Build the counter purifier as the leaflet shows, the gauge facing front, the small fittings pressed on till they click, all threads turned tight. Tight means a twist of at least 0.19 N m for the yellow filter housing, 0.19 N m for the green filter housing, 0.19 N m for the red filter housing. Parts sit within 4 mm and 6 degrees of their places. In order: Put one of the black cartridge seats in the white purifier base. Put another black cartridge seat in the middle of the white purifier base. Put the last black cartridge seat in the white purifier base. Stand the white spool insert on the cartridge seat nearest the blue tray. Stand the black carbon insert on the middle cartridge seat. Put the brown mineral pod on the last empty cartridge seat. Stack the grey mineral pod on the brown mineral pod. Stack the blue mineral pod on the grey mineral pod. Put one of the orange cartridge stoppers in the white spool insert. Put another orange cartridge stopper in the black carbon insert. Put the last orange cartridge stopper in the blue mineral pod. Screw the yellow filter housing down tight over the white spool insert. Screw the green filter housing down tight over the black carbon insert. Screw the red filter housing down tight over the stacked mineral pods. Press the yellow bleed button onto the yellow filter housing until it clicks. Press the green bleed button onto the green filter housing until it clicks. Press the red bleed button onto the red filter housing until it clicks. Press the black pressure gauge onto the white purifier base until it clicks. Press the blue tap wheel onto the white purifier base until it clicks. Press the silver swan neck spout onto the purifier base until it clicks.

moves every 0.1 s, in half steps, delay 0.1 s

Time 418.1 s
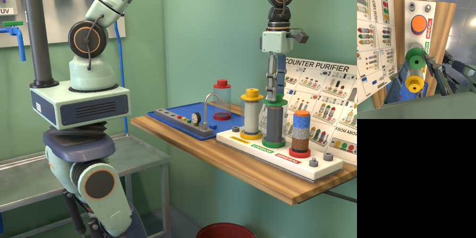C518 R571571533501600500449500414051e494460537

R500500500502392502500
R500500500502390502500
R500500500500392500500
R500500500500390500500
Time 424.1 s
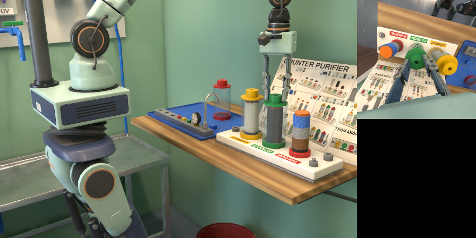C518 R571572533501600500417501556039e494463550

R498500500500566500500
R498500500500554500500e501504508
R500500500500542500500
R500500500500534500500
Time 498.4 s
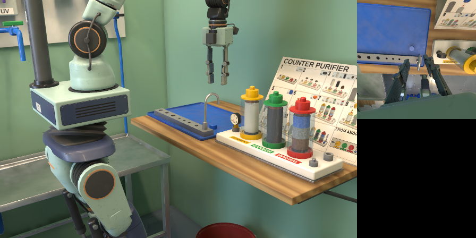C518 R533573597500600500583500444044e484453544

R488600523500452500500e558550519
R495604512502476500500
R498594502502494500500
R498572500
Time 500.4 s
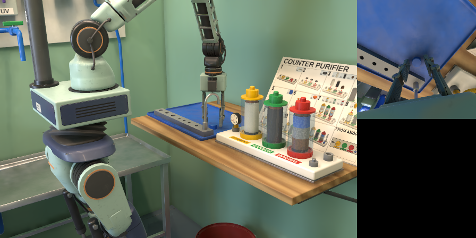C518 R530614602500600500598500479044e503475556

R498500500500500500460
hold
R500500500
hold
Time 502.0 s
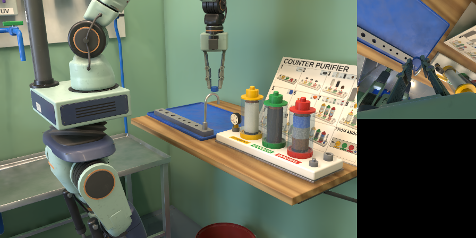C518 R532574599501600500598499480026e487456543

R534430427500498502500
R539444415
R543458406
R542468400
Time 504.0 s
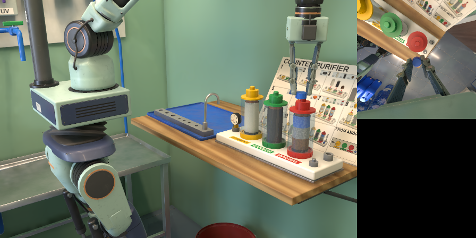C518 R582562500499600501599501484026e495470501

R537594467
R523604482
R510604495498498496500
R502596500
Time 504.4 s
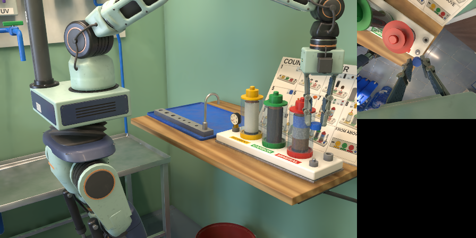C518 R589582493499600500599501484026e505486498

R500572502
R500548502
R500520500
R498506500
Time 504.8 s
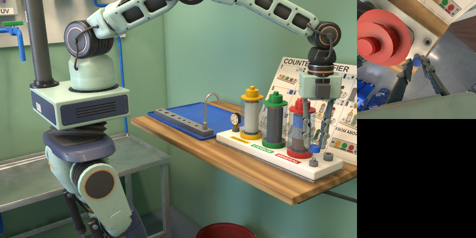C518 R589596493500600500599500485026e508492497

hold
hold
R502512500
R502524500
R500528500
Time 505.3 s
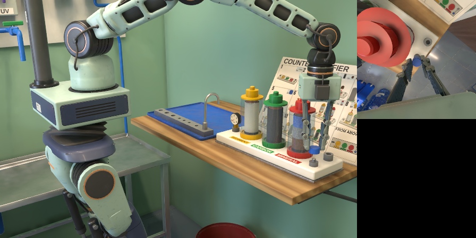C518 R589597493500600500599500485026e508493497

R500524500
R500524500
R500526502
R500526502
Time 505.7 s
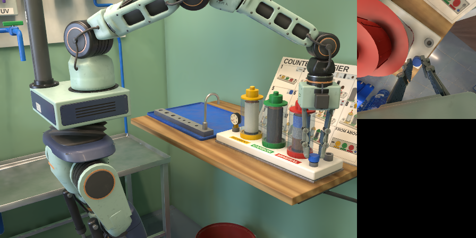C518 R589603493500600500599500485026e509496497

R500532502
R500534502
R500530502
R500514502
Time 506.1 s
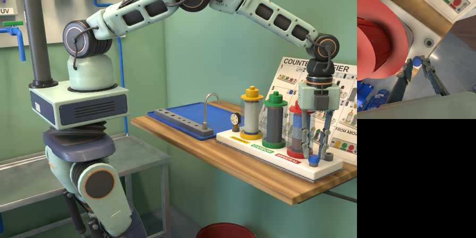C518 R589603493501600499599499485026e510497497

R500498502
R500496502
R500494502
hold
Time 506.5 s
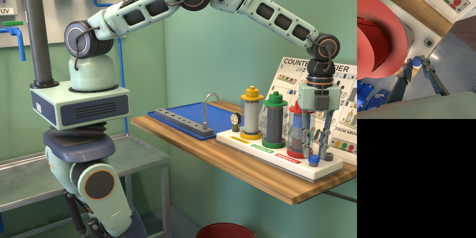C518 R589603493500600500599500485026e509496497

hold
R500498502
R500500502500500500513
hold
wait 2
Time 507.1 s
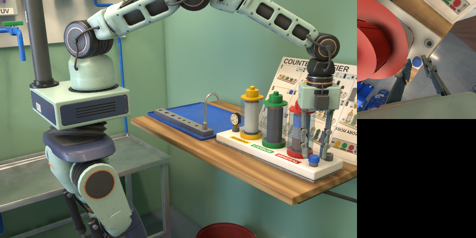C518 R589603493500600500599500485038e509496497

R500498498
R498486498
R494468498
R476448500500504500500e475456490
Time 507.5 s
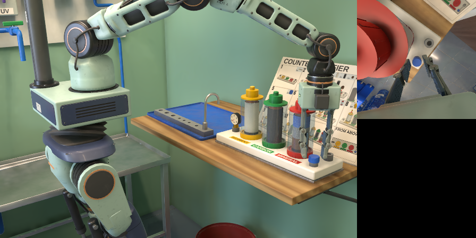C518 R589602493500600500599500485039e509495497

R454436502500510500500
R430434504500514500500
R416442509502516502500
R411450517502518502500
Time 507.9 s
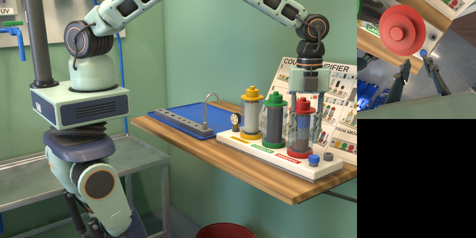C518 R580589493501600499598499479039e500481496

R408454525500520502486
R409458537500520502500
R413462547502518502500
R420466559502518502500
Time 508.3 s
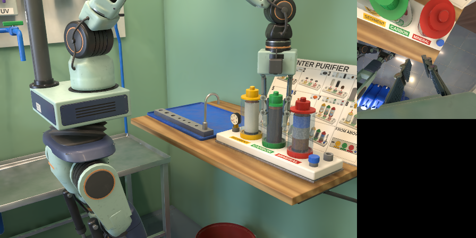C518 R560579499501600499594499465030e485462500

R429470570500520504500
R440472583500520504500
R451474588500520502500
R461476593502520502500
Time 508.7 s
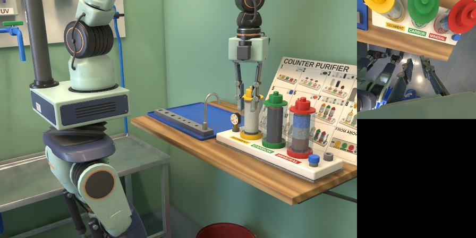C518 R544572513501600499588499452025e474450510

R468476601502520502500e477480540
R474480602500520502500
R476482602500520502500
R480484604502520502500
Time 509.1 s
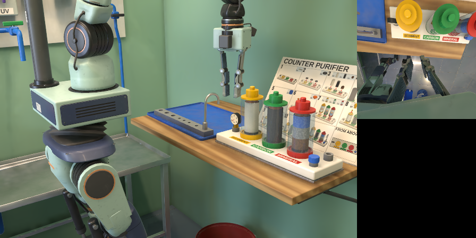C518 R537568534500600499579499439025e468445520

R480486602502520500500
R480488600500520500500
R478492604502522500500
R474498604502522500500
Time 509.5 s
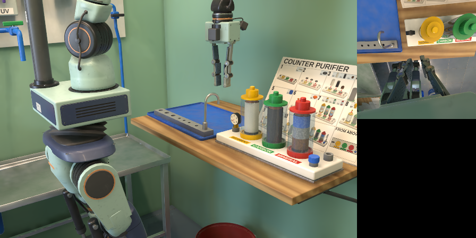C518 R532564556500600499569499428025e466444529

R470502601502520500500
R465510591502518502500
R464520579502516502500e518508523
R472526552500512500500e519508515
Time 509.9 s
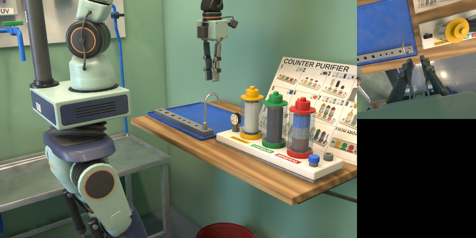C518 R526565578500600500557500418025e468444536

R484526525500506500500
R494516506
R498506502
hold
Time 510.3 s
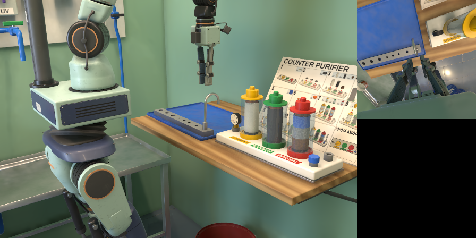C518 R522570585500600500553500415025e471446538

R500500500
hold
hold
R500518498500502500500
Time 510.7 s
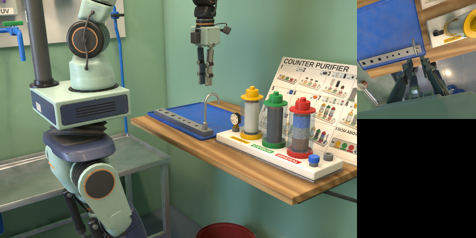C518 R521570585500600500553500415025e471446538

R500538498
R500560500
R500572500
R500576500
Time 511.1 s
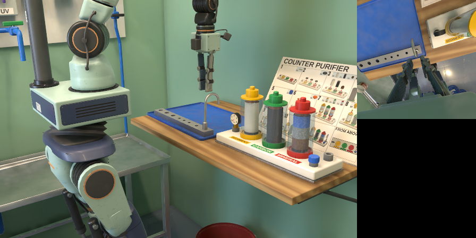C518 R521577585500600500552500414025e476448539

R500574500
R498574500
R498568500
R500552498
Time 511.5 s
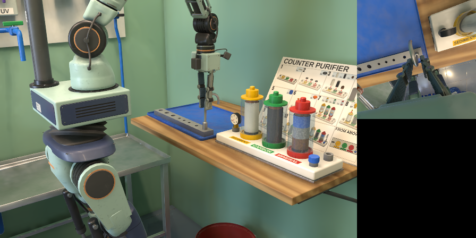C518 R522594585499600500552500414025e487455544

R500532498
R500516498
hold
hold
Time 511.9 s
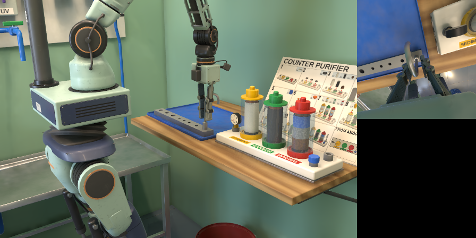C518 R521602585499600500552500414025e491459547

R500498500500500500475
R500500502
hold
hold
